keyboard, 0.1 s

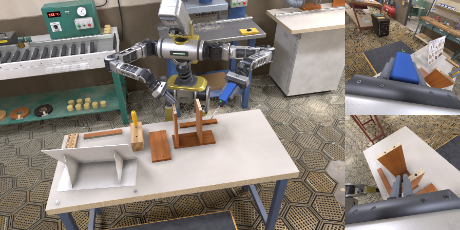R -57 896 1269, 68 71 -19, -27 0 -96, 6. L 213 789 1144, -60 40 -69, -76 -1 65, 42. Base. Camera 1194, -4 62 79, 100 7 0

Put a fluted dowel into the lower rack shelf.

R> d1 f1 s1 x6 L> x10
